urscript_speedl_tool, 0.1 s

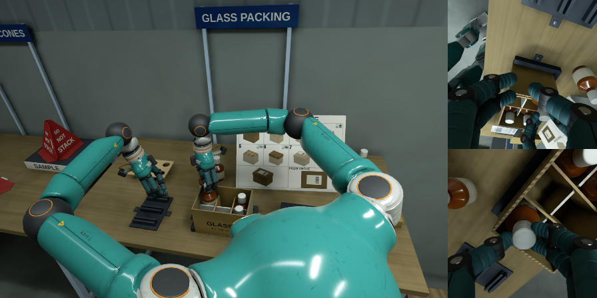R -102 680 773, -1 100 -1, 51 -1 -86, 18, tips 0 -18 145, 12 18 146, -12 16 147. L -244 643 712, 36 93 0, -1 1 100, 13, tips 0 15 145, 12 -14 147, -12 -14 147. Base. Camera 1681, -4 57 82, 100 6 0

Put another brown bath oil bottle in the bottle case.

speedl(in_tool([0.002, -0.004, 0.095, 0.00, 0.00, 0.00]), a=5) # right
rq_move(249) # right
set_thumb([0.000, 0.000, 0.000]) # right
set_index([0.000, 0.000, 0.000]) # right
set_middle([0.000, 0.000, 0.000]) # right
speedl(in_tool([0.000, 0.000, 0.000, 0.00, 0.00, 0.00]), a=5) # left
rq_move(229) # left
set_thumb([0.000, 0.000, 0.000]) # left
set_index([0.000, 0.000, 0.000]) # left
set_middle([0.000, 0.000, 0.000]) # left
set_base([0.000, 0.000, 0.00])
